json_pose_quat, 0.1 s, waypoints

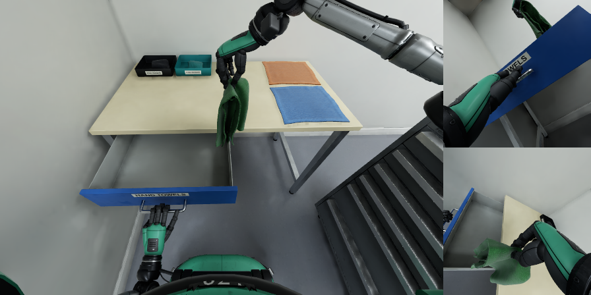R 569 -18 1054, 1 7 -100, 34 94 7, 3, tips 12 34 125, 21 50 126, 5 53 128, -12 47 122, -28 49 109. L 324 208 653, 86 1 -51, -51 1 -86, 0, tips 64 -96 79, 24 -85 107, 5 -84 111, -13 -82 107, -24 -37 54. Base. Head 0 44. Camera 135 -1 1296, 63 0 -78, 0 -100 0
{"right": {"position": [0.569, -0.018, 1.054], "rotation": [0.001, 0.174, 0.984, 0.033], "gripper": 0.003, "thumb": [0.012, 0.034, 0.125], "index": [0.021, 0.050, 0.126], "middle": [0.005, 0.053, 0.128], "ring": [-0.012, 0.047, 0.122], "little": [-0.028, 0.049, 0.109]}, "left": {"position": [0.324, 0.208, 0.653], "rotation": [0.356, -0.610, 0.617, -0.347], "gripper": 0.000, "thumb": [0.064, -0.096, 0.079], "index": [0.024, -0.085, 0.107], "middle": [0.005, -0.084, 0.111], "ring": [-0.013, -0.082, 0.107], "little": [-0.024, -0.037, 0.054]}, "base": [0.000, 0.000, 0.000], "head": [0.002, 0.768]}

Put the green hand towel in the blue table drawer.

{"right": {"position": [0.568, -0.018, 1.055], "rotation": [0.002, 0.170, 0.985, 0.030], "gripper": 0.000, "thumb": [0.021, 0.078, 0.102], "index": [0.018, 0.026, 0.113], "middle": [0.005, 0.036, 0.118]}, "left": {"position": [0.314, 0.210, 0.653], "rotation": [0.357, -0.610, 0.615, -0.350], "thumb": [0.065, -0.096, 0.080], "index": [0.023, -0.080, 0.105], "ring": [-0.013, -0.079, 0.106], "little": [-0.024, -0.038, 0.055]}, "base": [0.000, 0.000, -0.001], "head": [-0.015, 0.766]}
